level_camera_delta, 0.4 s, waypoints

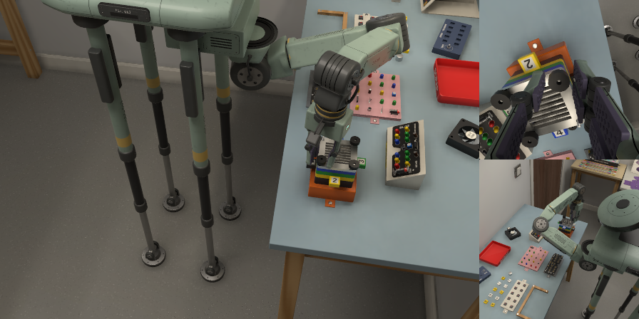R 182 890 753, 0 100 0, -85 0 52, 31. Base. Camera 1025, 0 77 64, 100 0 0

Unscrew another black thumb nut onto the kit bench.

R500500500500614500500 B500500500
